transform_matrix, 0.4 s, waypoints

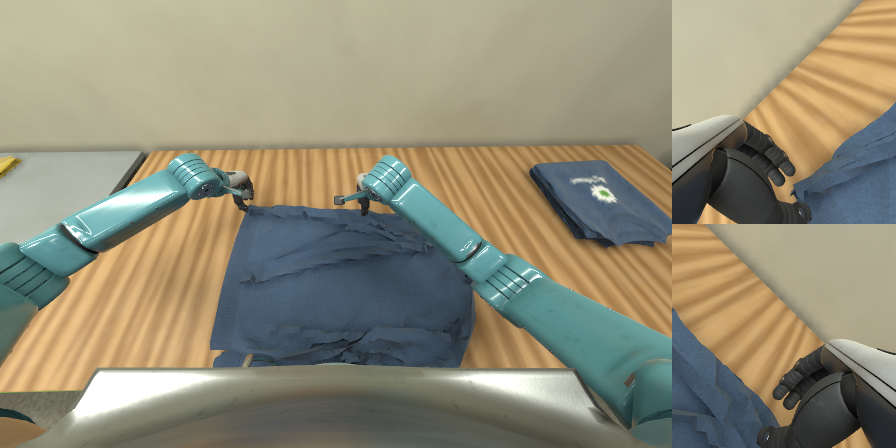R 528 -74 102, -1 -1 -100, 100 1 -1, 30, tips 15 24 124, 21 69 125, 4 70 125. L 556 260 86, -1 0 -100, -100 -1 1, 30, tips 15 -24 125, 21 -69 125, 4 -69 126. Base. Head 0 55. Camera 129 0 585, 57 0 -82, 0 -100 0
right matrix: -0.015 1.000 -0.006 0.528 1.000 0.015 -0.005 -0.074 -0.005 -0.006 -1.000 0.102; gripper: 0.030; thumb: 0.015 0.024 0.124; index: 0.021 0.069 0.125; middle: 0.004 0.070 0.125
left matrix: 0.014 -1.000 -0.007 0.556 -1.000 -0.014 -0.003 0.260 0.003 0.007 -1.000 0.086; gripper: 0.030; thumb: 0.015 -0.024 0.125; index: 0.021 -0.069 0.125; middle: 0.004 -0.069 0.126
base: 0.000 0.000 0.000
head: 0.001 0.961

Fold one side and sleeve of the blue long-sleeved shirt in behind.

right matrix: -0.015 1.000 -0.002 0.552 1.000 0.015 -0.002 -0.017 -0.002 -0.002 -1.000 0.041; gripper: 0.031; index: 0.021 0.070 0.125
left matrix: 0.019 -1.000 0.001 0.575 -1.000 -0.019 -0.003 0.253 0.003 -0.001 -1.000 0.041
head: -0.001 0.961
